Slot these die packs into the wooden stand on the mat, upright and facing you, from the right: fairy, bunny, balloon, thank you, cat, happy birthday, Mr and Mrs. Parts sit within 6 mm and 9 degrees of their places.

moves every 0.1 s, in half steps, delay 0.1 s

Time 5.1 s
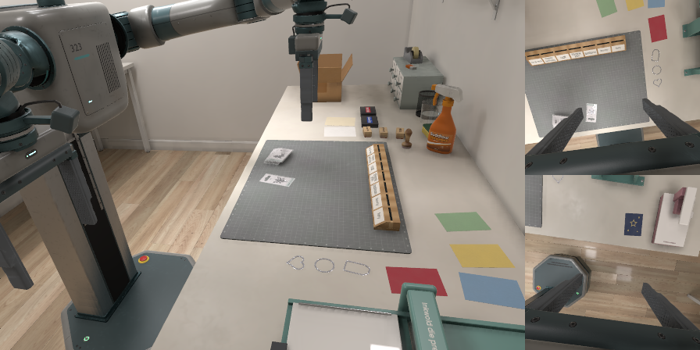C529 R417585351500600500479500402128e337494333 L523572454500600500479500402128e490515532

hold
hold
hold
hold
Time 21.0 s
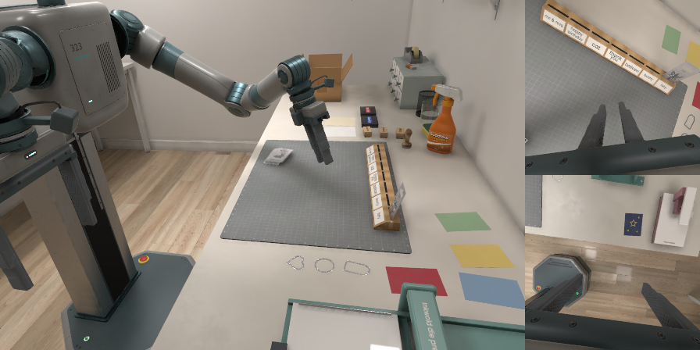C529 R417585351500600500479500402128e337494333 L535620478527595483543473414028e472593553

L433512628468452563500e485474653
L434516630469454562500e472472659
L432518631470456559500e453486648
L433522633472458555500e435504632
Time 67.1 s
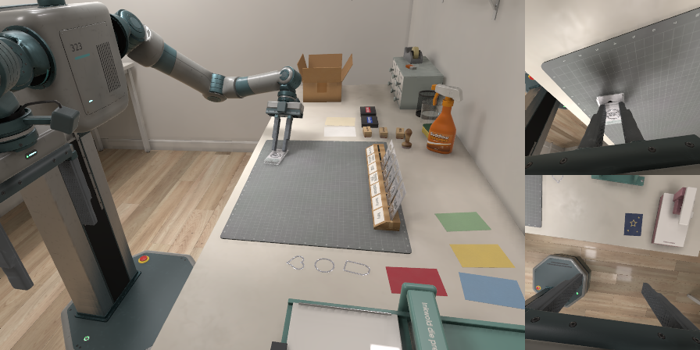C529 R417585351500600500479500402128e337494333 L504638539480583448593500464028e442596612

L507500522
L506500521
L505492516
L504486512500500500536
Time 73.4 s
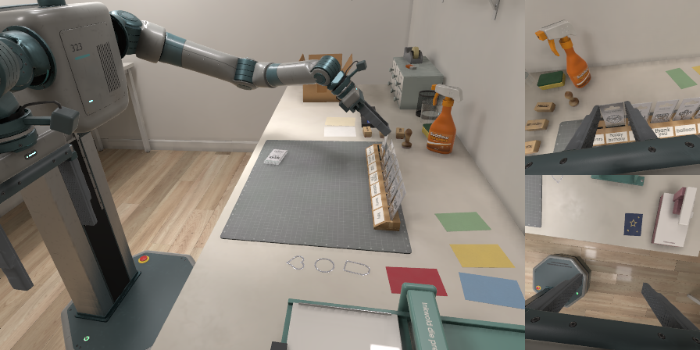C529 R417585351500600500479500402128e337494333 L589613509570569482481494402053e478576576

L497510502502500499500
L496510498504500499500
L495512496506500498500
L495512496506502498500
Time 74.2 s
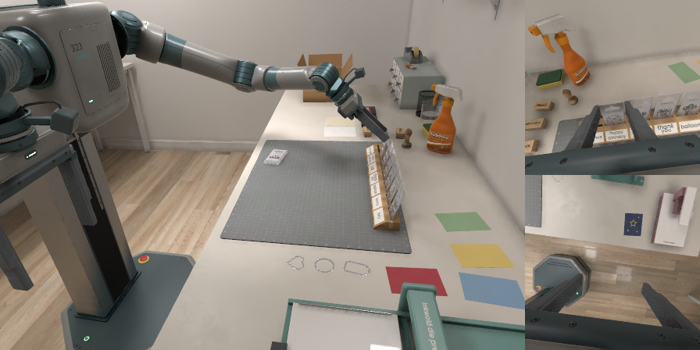C529 R417585351500600500479500402128e337494333 L588617508571569485480499402053e477578575

hold
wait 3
L500496503
hold
hold
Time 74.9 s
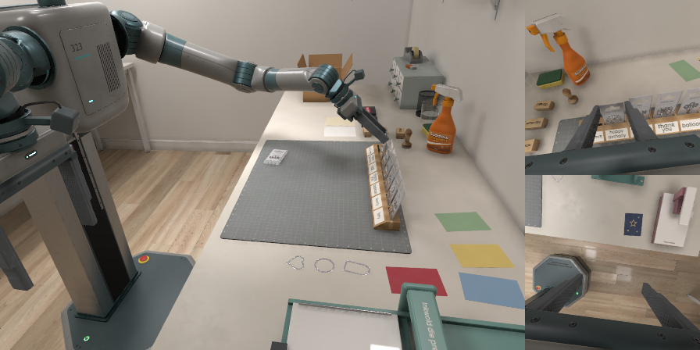C529 R417585351500600500479500402128e337494333 L588618508571569486480500402053e477578575

hold
L498498504500500500510
L498498504500500500506
hold
L498498501
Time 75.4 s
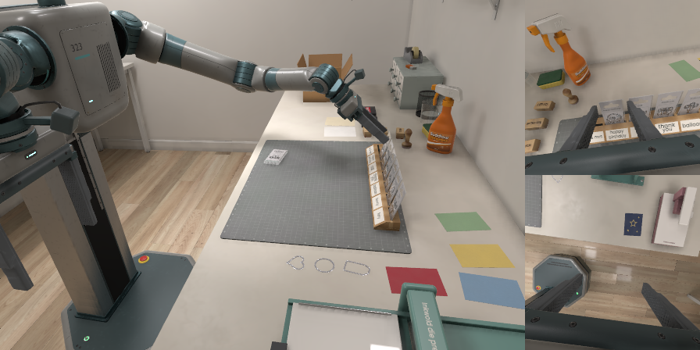C529 R417585351500600500479500402128e337494333 L588617508571569486480500402059e477578575

hold
hold
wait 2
L467494510498498501500
L434490519495494506500
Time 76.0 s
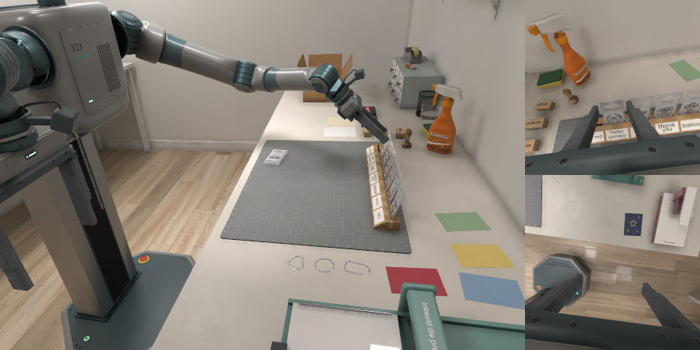C529 R417585351500600500479500402128e337494333 L588617508571569486480500402059e477578575

L395492531486480524500e478510553
L371496539476464541469e480506546
L361504542469452557500e486502534
L362510544465444565500
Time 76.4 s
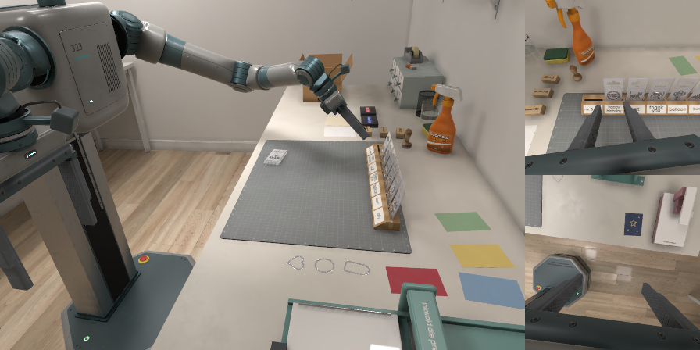C529 R417585351500600500479500402128e337494333 L570616513561578488495488401032e474580583

L369514543464442571500
L375516541464442571500
L378516539464442571500
L379520541462442572500
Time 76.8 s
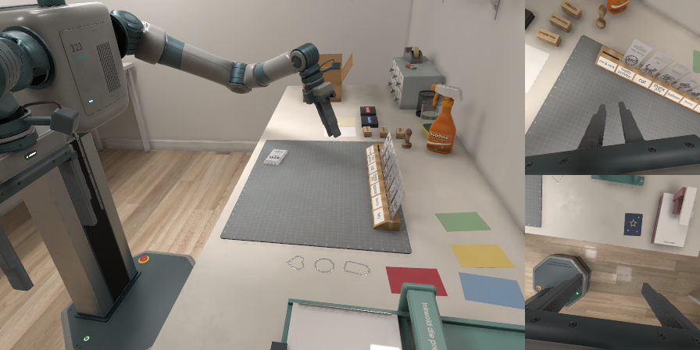C529 R417585351500600500479500402128e337494333 L548619520530594485537474411028e471582588

L379522541462440572500e465522540
L379526543462440572500e454518561
L375532544464442568500e438524571
L373538545465446565500
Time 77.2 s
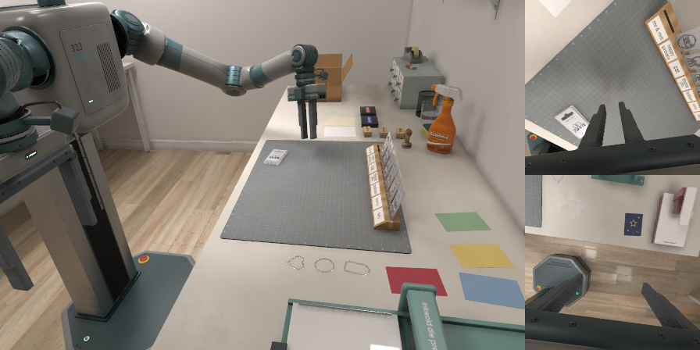C529 R417585351500600500479500402128e337494333 L524624528495594465578482441028e461587598

L378544542470454556500
L390548538476464544500
L418548528485478527500
L449542519
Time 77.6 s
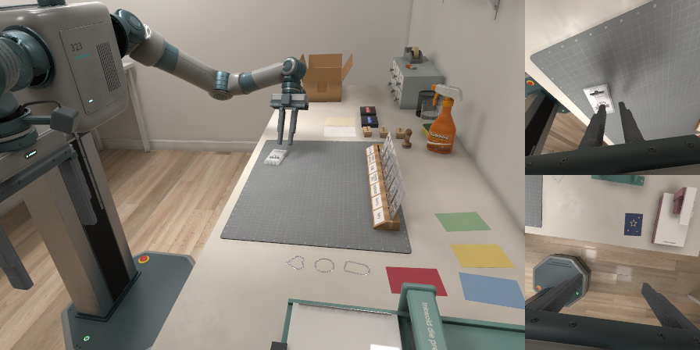C529 R417585351500600500479500402128e337494333 L507631534481584450592497461028e449593607

L476526508
L490512503
hold
hold
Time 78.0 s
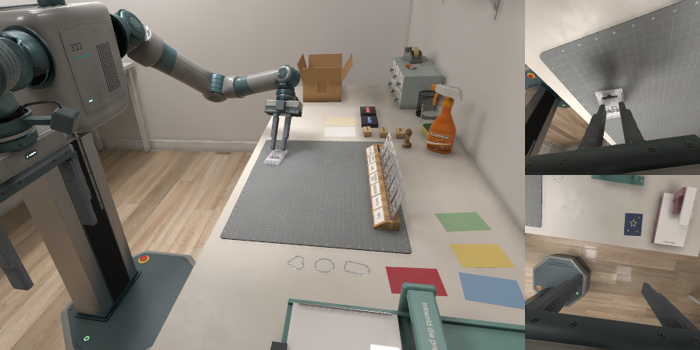C529 R417585351500600500479500402128e337494333 L502636536480583448593500464028e443596611

hold
L498506501500498500500
L498512501
L501512507
L503508513
L506502521
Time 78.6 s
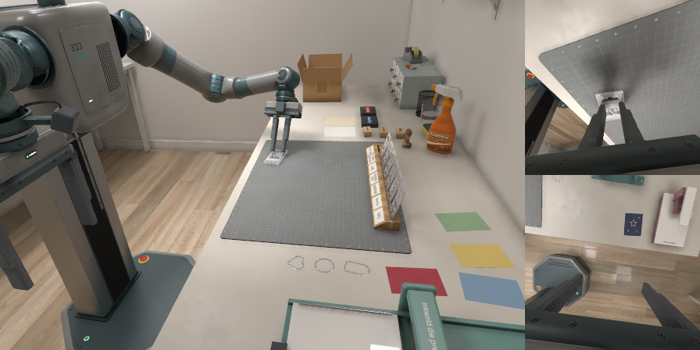C529 R417585351500600500479500402128e337494333 L502638536480583448593500465028e442597611

L506502524
L506500524
L506500521
L506500521
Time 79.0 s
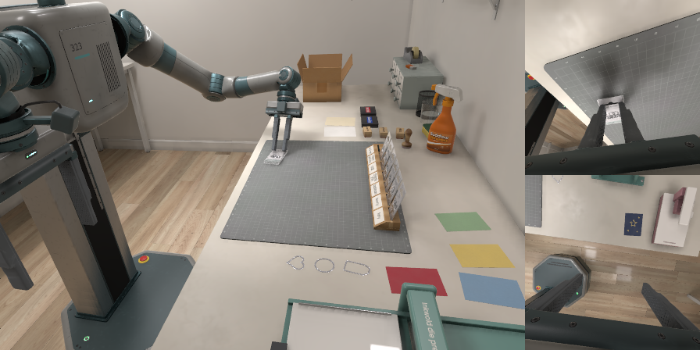C529 R417585351500600500479500402128e337494333 L504638539480583448594500465028e442596612

L506500521
L504492518
L503486513500500500536
L504486512
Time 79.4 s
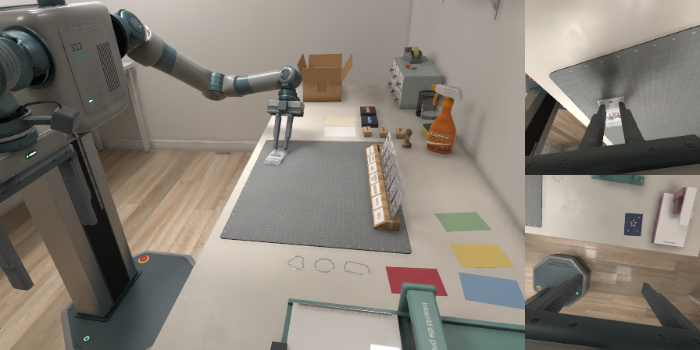C529 R417585351500600500479500402128e337494333 L505638543480583447594500465028e442595613

L504490512
L503494510
hold
hold
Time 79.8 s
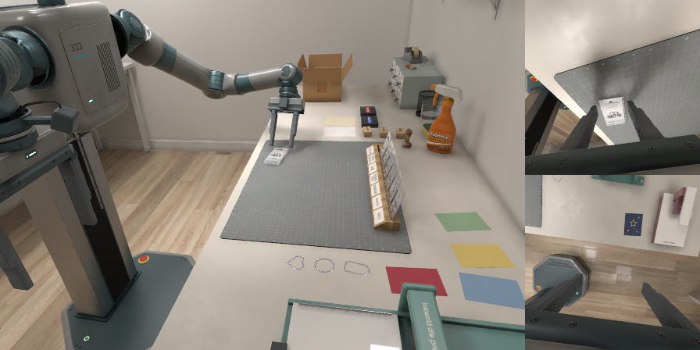C529 R417585351500600500479500402128e337494333 L506637545480583448594500465064e442593614

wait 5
L497500500
hold
hold
hold
L498504501498496501500
L498510504494494502500
L498514504
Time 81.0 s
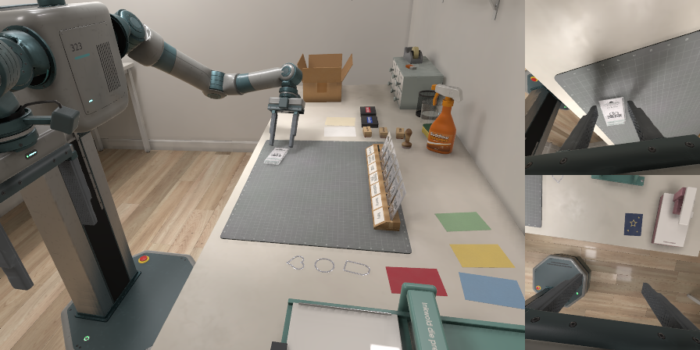C529 R417585351500600500479500402128e337494333 L506637545480583447594500465064e442594614

L498514501
hold
hold
hold
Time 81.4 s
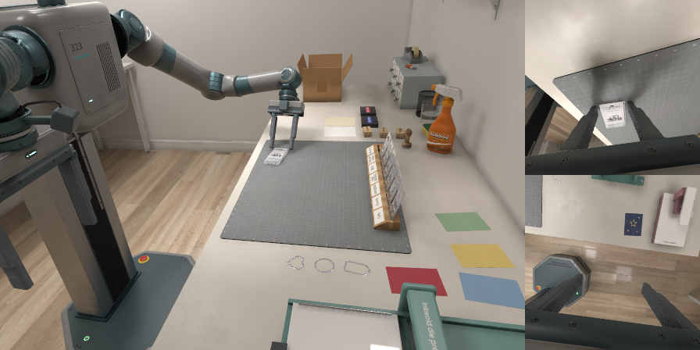C529 R417585351500600500479500402128e337494333 L506639545481581445594500467064e440595614

L498498501500500500496
hold
L498498501500500500489
hold
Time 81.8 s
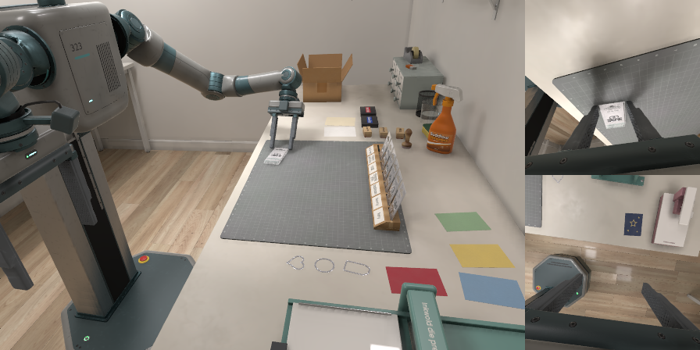C529 R417585351500600500479500402128e337494333 L506639545481581445594500467060e440595614

hold
hold
L498498501500500500494
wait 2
L512476499502502496500
L530452497506508488500
L565426490513520475500
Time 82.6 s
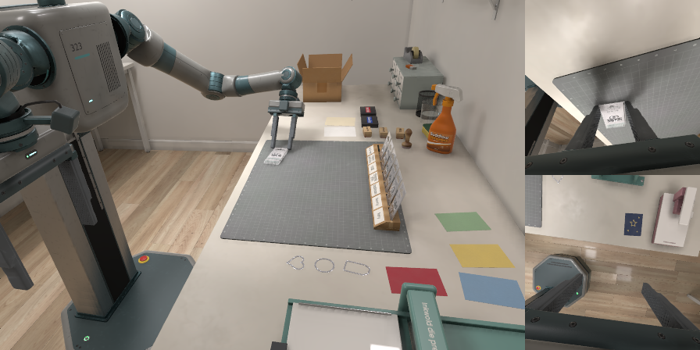C529 R417585351500600500479500402128e337494333 L506639545481581445594500467053e441595614

L596416484522534460500
L620416478528544448500
L630424475533550439500
L632434474534554433500
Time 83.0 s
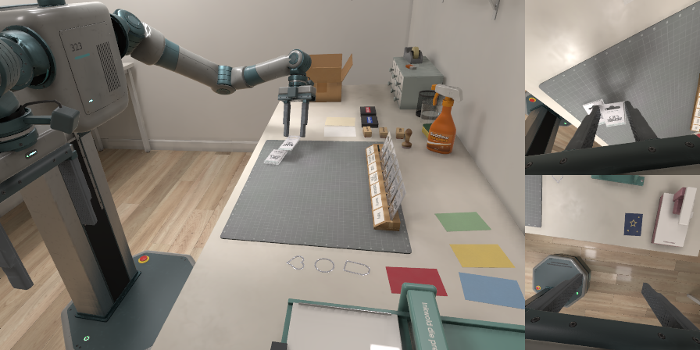C529 R417585351500600500479500402128e337494333 L521626542490590457585486450053e454587608

L629440473536556432500
L626448470536558429500
L625456469538558428500
L624462467538558428500
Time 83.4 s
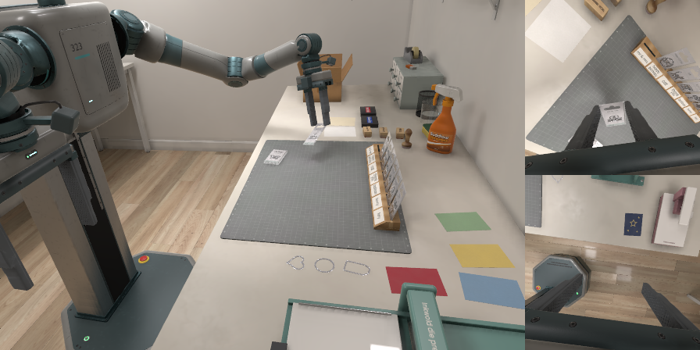C529 R417585351500600500479500402128e337494333 L544615537516596476554471421053e467578599

L622468468536558429500
L627476467536558429500
L631486467534556430500
L634498467531548438500e514504469
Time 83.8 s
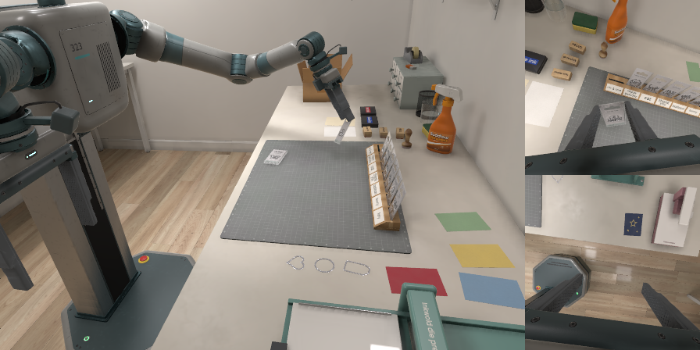C529 R417585351500600500479500402128e337494333 L566609531548586485511477403053e471575594

L626508470523538452500
L597514478514524469500
L566516487
L534510494
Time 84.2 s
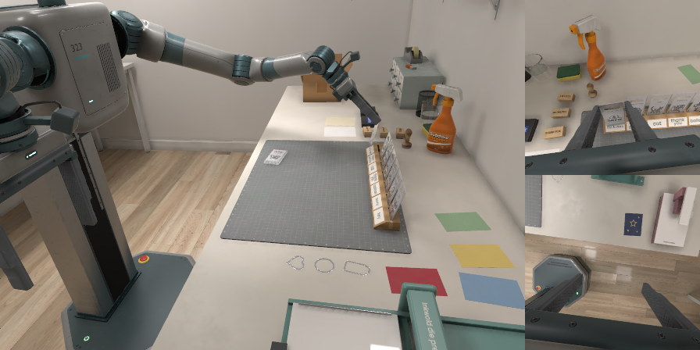C529 R417585351500600500479500402128e337494333 L590610525569571483481494402053e475575586

hold
hold
hold
hold
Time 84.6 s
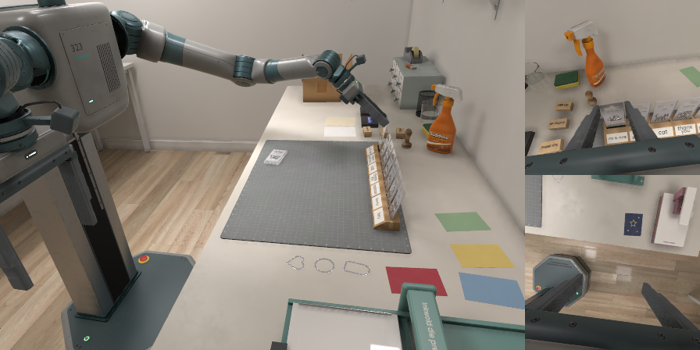C529 R417585351500600500479500402128e337494333 L593611525570569482480495402053e476575585

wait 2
L497504502
L497508502
L497512502
L498512504
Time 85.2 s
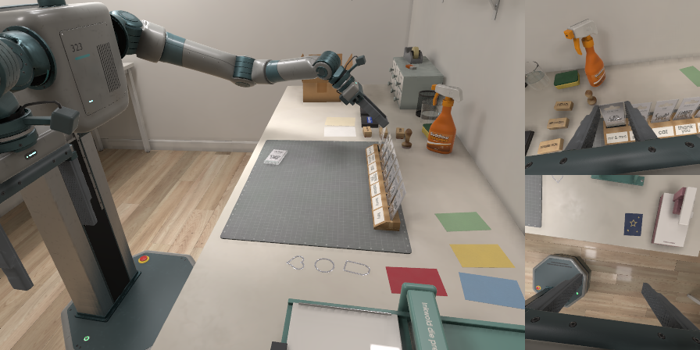C529 R417585351500600500479500402128e337494333 L592612525570569482480495402053e475576585

L496510505
L497510502502500499500
L494508499504502499500
L495510496506502498500
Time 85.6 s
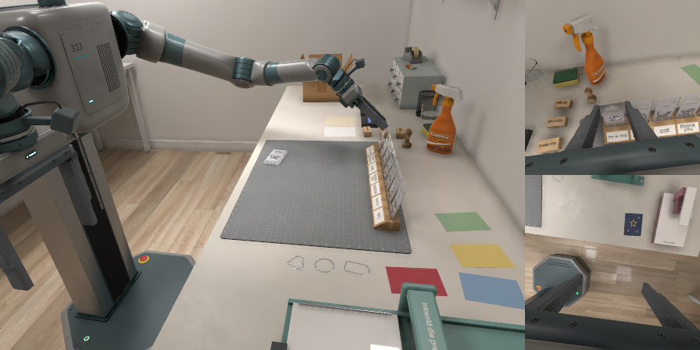C529 R417585351500600500479500402128e337494333 L592615525570569483480495402053e475577585

L495510496506502498500
L495512496506500498500
L496510498506500498500
L496508498
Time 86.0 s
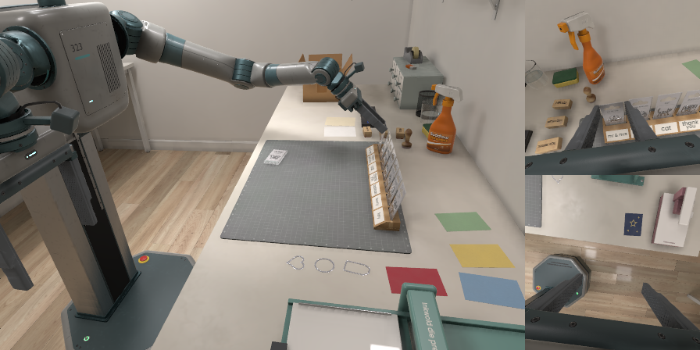C529 R417585351500600500479500402128e337494333 L592617524570569484479499402053e475578584

hold
hold
hold
L498498501500500500510
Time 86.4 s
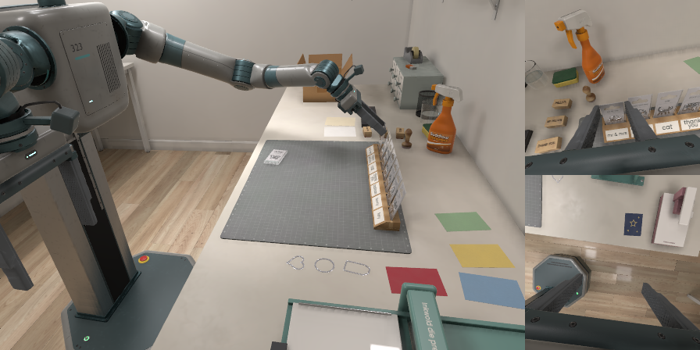C529 R417585351500600500479500402128e337494333 L591618524571569486479501402053e475578583

L498498501500500500506
L497498502
L481492505
L459486506
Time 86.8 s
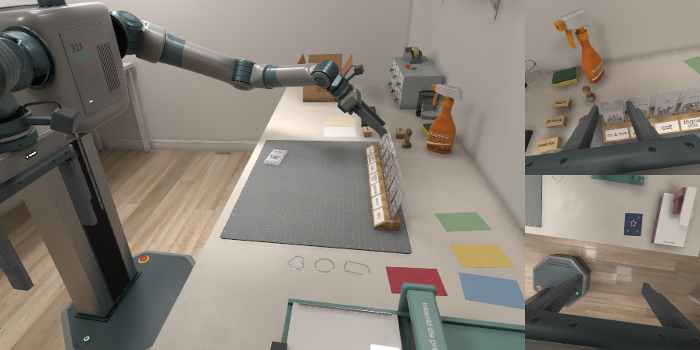C529 R417585351500600500479500402128e337494333 L591618524571569486479501402059e475578583

L427476501
L403468492
L389464478e473508546
L388462463
